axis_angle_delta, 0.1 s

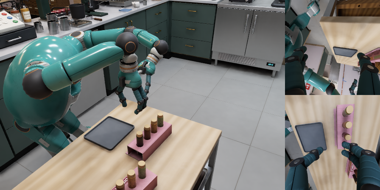R 523 -382 1015, 0 0 -100, 87 -48 0, 48, tips 0 -33 145, 12 32 146, -12 31 146. L 482 -101 937, -51 -53 -67, 81 -57 -17, 126, tips 0 75 145, 12 -74 147, -12 -74 147. Base. Camera 671 -1083 1491, -13 85 -52, 99 13 -3

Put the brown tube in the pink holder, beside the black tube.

right position: -2.4 0.8 1.4; rotation: 0.29 0.95 -0.12 0.4; gripper: 4.7; thumb: 0.0 0.1 0.0; index: 0.0 -0.1 0.0; middle: 0.0 0.0 0.0
left position: 0.0 0.0 0.0; thumb: 0.0 -0.1 0.0
base: 0.0 0.0 0.0
